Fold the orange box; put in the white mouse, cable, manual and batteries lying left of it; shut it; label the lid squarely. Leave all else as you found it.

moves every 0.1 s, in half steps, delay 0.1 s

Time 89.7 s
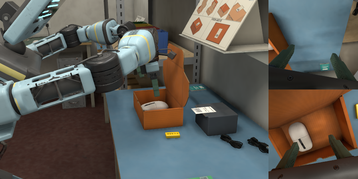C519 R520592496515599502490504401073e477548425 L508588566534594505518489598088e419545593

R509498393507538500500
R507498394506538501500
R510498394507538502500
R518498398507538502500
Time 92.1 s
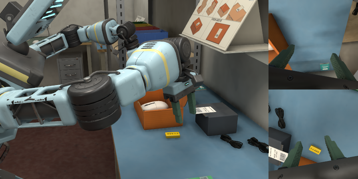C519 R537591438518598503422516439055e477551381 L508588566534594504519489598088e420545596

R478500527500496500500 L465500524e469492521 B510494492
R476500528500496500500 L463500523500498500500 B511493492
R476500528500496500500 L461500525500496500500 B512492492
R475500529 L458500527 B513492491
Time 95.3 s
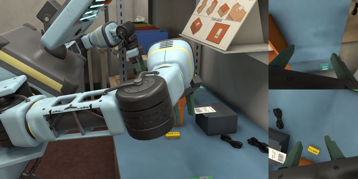C519 R538591438516599504421516440055e502548366 L510589567536593503518490598088e425558600

R591504521515508513500 L592520538500480493500
R591502521514508512500 L583500543514464502500
R587502519514508512500 L577488539524460509500
R583502520514508512496 L578486536527466509500
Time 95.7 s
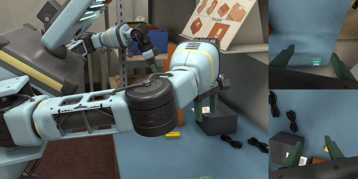C519 R558592442507599514416513447055e506552377 L529590576534593517497483599088e440554596

R572504518510508510500 L572496528518478504500
R559504515509506508500 L563506517504492499500
R551504514508506507500 L558510514496500495500
R543518510506506505500 L565512513491502492500
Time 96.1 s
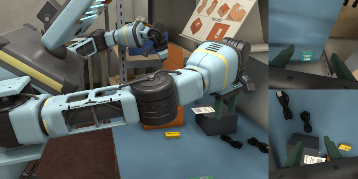C519 R571593445500598521413510452051e508553393 L543591581531592525489477597088e454552590

R530550507504502502500 L585518516485504487500
R521564504 L599516520478502484500
R511540502 L598508526475494484500
R503510500500502500500 L590508529476488485500e560506454
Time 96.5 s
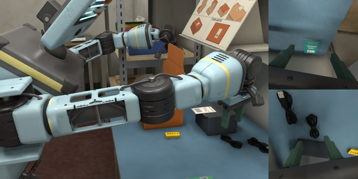C519 R576603446498597523412510453051e508558400 L562594585539591512487493599088e464554583

L575536523486490491500e557514449
L557562515495494494500e550526460
L530550507
hold
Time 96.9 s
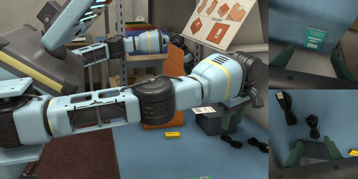C519 R576603446499597523412509454051e508558400 L574603589543590508482500598088e474558575

hold
L500500500
hold
hold
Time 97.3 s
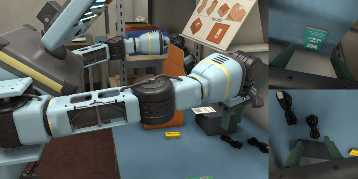C519 R575603446499597523412510454051e508558400 L574603589544590508482500598088e474558575

R501518502 L503518500
R505536504502502499500 L506538501
R505552504 L515556503
R503556500500502500500 L525560503
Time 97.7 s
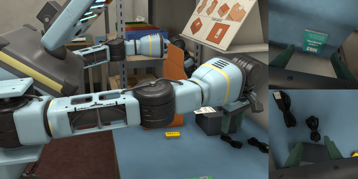C519 R576610447499597523412510455051e508562399 L576610589543590508482500598088e476562573

R500546500 L524550502
R500530500 L517534502
R500514500 L507518502
L504510502500500500500
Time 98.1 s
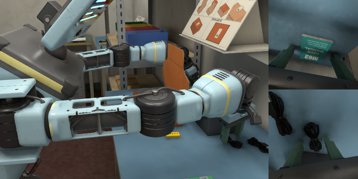C519 R576617447499597523411510455051e508566399 L579617590544590509481500598088e481566568

hold
hold
hold
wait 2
R502502503
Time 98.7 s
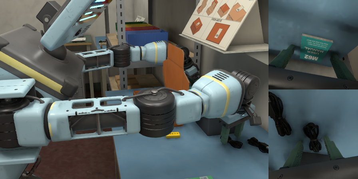C519 R576617447499597523411510455051e508566399 L579617590543590509481499598088e481566567

hold
hold
R503500500
hold
R501500502500500500496 L503506500497502500496
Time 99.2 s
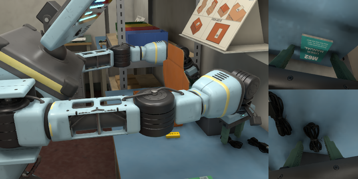C519 R576617447499597523411510455051e508566399 L579617590543590509481499598088e481566567

R501502502 L503504500
R503502500500500500496 L503504498497502500496
L502504499
R500500500500500500496 L502504499499502498496
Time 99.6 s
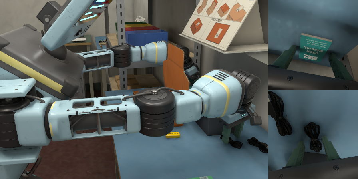C519 R576617447500597523411510455043e508566399 L579617590543590509481500598080e482566566

hold
R500502500500500500496 L502504496500500500496
hold
R502502499500500500496 L502504496497502500496
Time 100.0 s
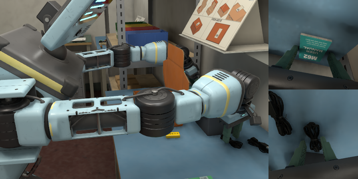C519 R576617447500597523411510455035e508566399 L579617590543590510481499598073e481566567

L502502496497502500500
R501500502500500500496 L502504496497500500496
R501500502
R500500500500500500496 L500504497500500500496
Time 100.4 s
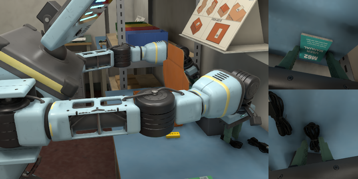C519 R576617447500597523411510455027e508566399 L580617590543590509481500598066e481566566

hold
R502500499500500500496 L500504497498502501496
hold
R501502502500500500496 L500502497497500500496
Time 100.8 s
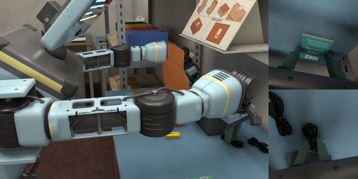C519 R576617447500597523411510455019e508566399 L580617590543590509481499598060e482566566

hold
R500502500501500502496 L500504500
L500504500500500500500
R500504500498500501496
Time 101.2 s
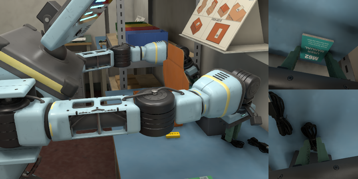C519 R576616447499597524411510455016e508565399 L580617590543590508481500598060e481566567

R500504503498500501506
R498494501 L496492501
R498476501 L486474498
R498454501500500500506 L476448498
